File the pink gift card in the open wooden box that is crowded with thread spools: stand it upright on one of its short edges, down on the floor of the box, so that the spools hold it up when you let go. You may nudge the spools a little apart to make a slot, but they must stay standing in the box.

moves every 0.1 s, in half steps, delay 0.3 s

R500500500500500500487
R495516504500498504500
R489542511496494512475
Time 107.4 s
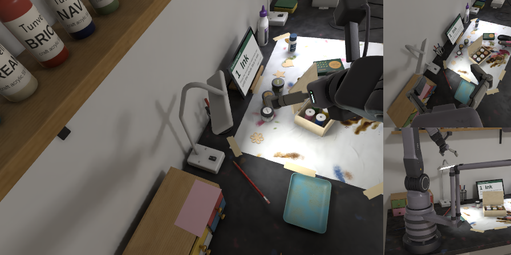C552 R525577318480567571596500527092

R479576517493488520500
R470602521490484528472
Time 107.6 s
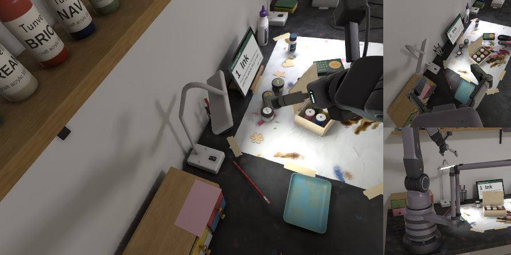C552 R525578318479567571596501528089

R466616518486482534500
R466618512480480536477
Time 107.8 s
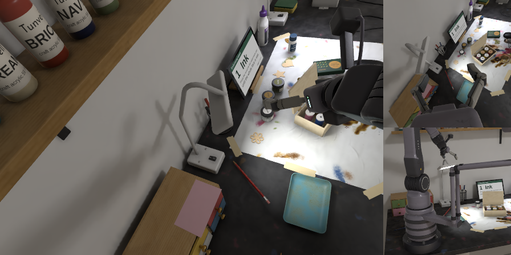C552 R523585320472567569595508531073

R468606500476476536500
R468588491471474536481
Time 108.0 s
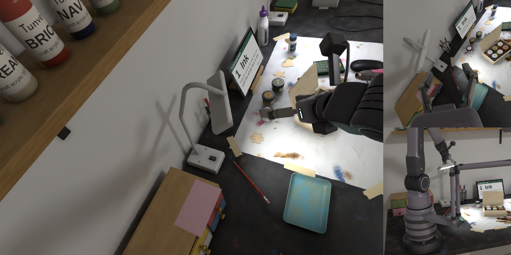C552 R520594322463566565592517535060

R469572487469474535500
R468560485468472533486
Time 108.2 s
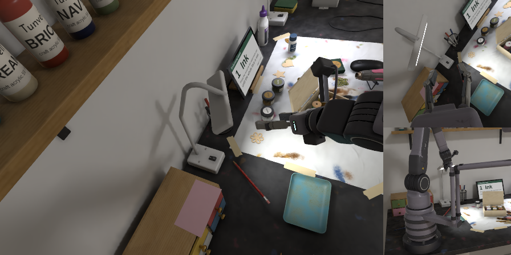C552 R516609323446565554584535541041

R470548484467472531500
R472542484467472529500
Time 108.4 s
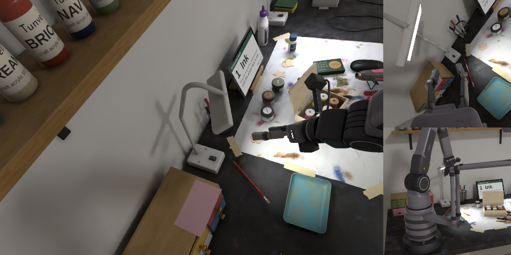C552 R513617321434563541575550544031

R471538482467472529500
R472536484468472528500
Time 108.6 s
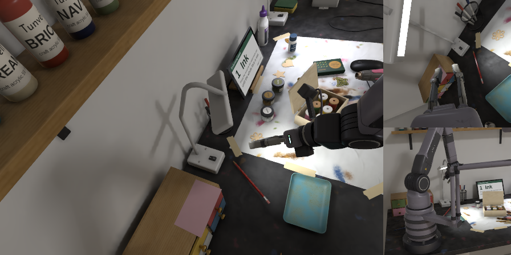C552 R509622320423559526564563545024

R472534484466472527500
R472532485466470527500
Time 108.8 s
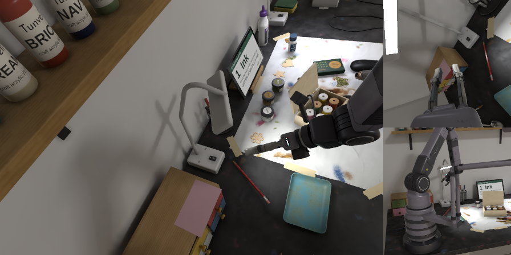C552 R507625318418554515555572543024

R474530485466470527500
R476528484465470525500
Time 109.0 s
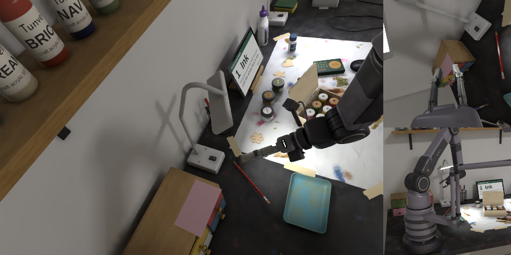C552 R504629317412547500543581539024

R476528484465470525500
R479526485466470523500
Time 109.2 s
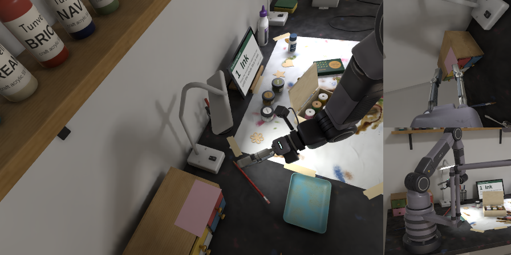C552 R501633315408534482528591530024

R482522488470474521500
R485518491475478517500
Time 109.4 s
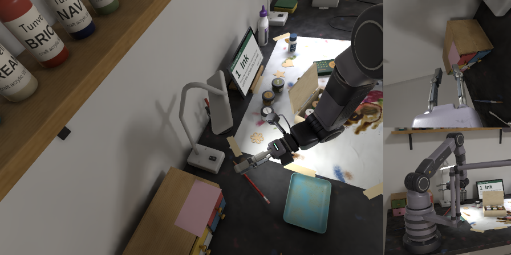C552 R498636313408523468517596520024

R491514493481484512500
R493510494487488510500
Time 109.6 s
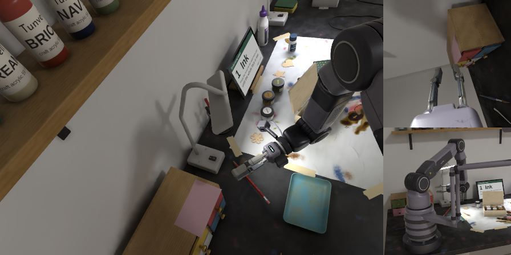C552 R497638312410515459510599513024

hold
R497502499496498502500
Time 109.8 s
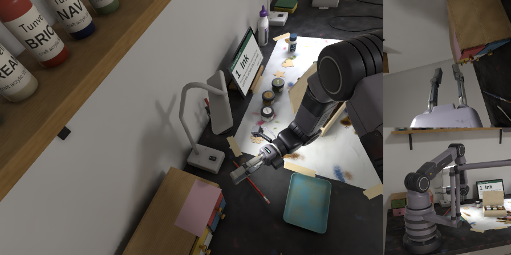C552 R495640311413504450503600503024

hold
R500500500500500500500
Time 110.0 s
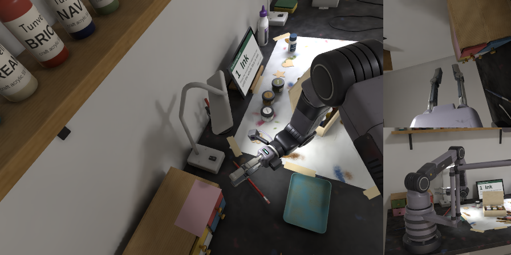C552 R495640310415500448500600500024

hold
R500492496
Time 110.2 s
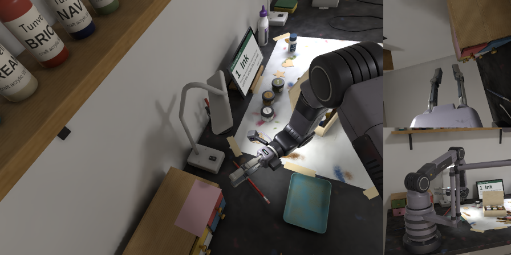C552 R495640310415500448500600500024

R500482489
R500476485
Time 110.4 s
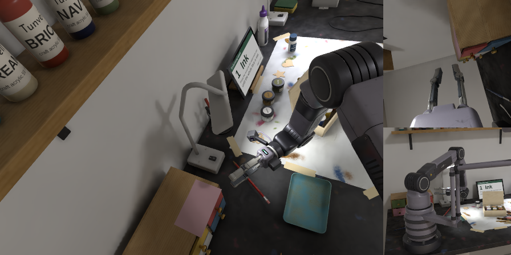C552 R495640310415500448500600500024

R501478487
R501484491
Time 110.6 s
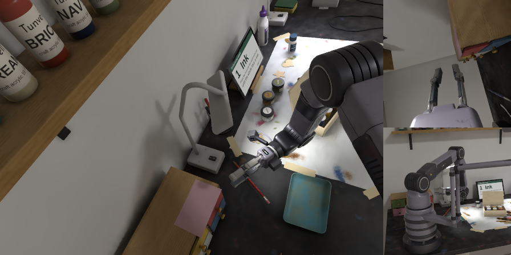C552 R495639310415500448500600500024

hold
hold
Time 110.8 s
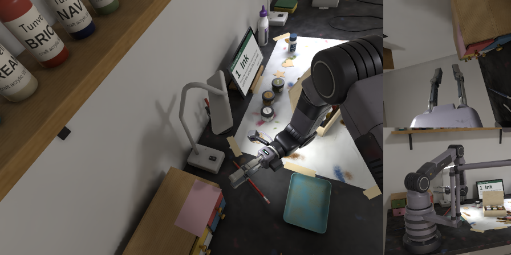C552 R495636308415500448500600500024

R497504499
R490522498
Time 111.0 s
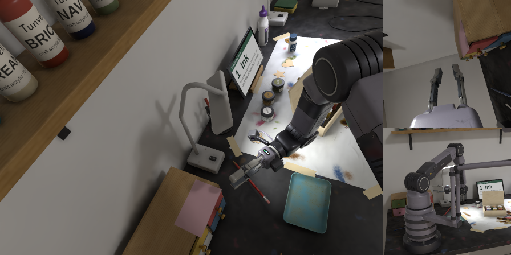C552 R495635307415500448500600500024

R483544496
R479560491
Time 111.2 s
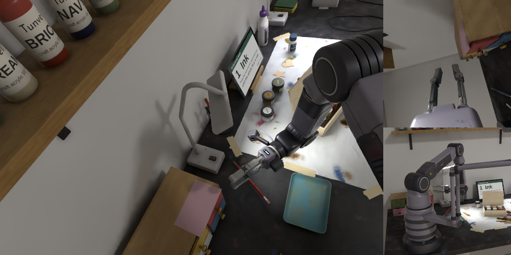C552 R495635307415500448500600500024

R476560488
R475546491
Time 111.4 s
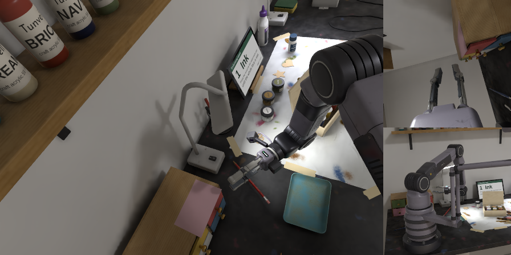C552 R493640307415500448500600500024

R474528495
R478512498
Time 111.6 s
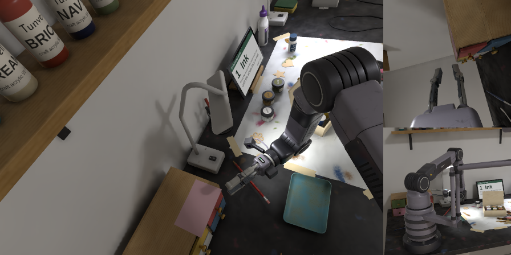C552 R491646306415500448500600500024

R481504501
R489500500
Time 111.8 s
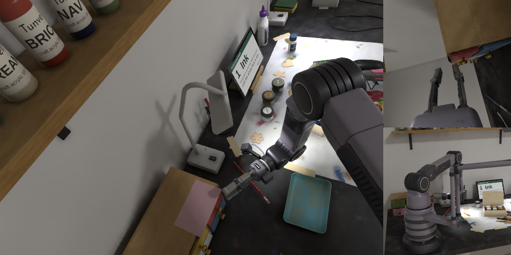C552 R488649305415500448500600500024

R496500500
R500500500501498502500
